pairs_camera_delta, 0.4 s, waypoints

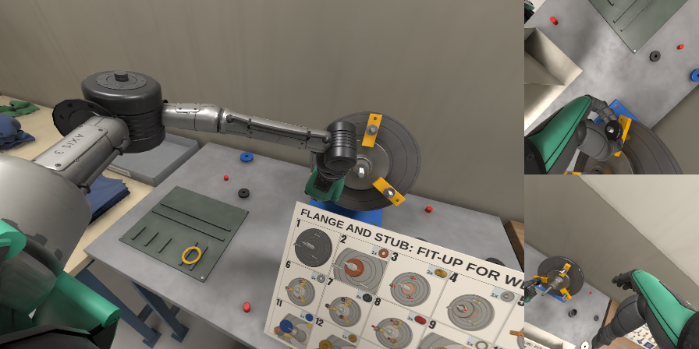R 335 -197 182, 1 76 65, 43 -59 68, 96, tips 15 -12 123, 21 106 124, 4 106 125, -13 107 122, -28 104 102. L 156 5 585, 38 -18 91, 34 -89 -32, 31, tips 17 -24 124, 23 -69 125, 7 -71 125, -10 -41 58, -21 -39 53. Base. Head 26 39. Camera 566, -1 -76 -65

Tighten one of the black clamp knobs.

R: position x=+0 y=+0 z=+0 rotation rx=+0.1 ry=+0.0 rz=+0.0 | L: position x=+2 y=+1 z=+0 rotation rx=+17.9 ry=-8.9 rz=+43.4 grip=-15 thumb thumb_x=+0 thumb_y=-23 thumb_z=-7 index index_x=-1 index_y=+11 index_z=-3 middle middle_x=+0 middle_y=+12 middle_z=-4 ring ring_x=-1 ring_y=-1 ring_z=-2 little little_x=+0 little_y=-1 little_z=-1 | base forward=+0 left=+0 turn_left=+0.0
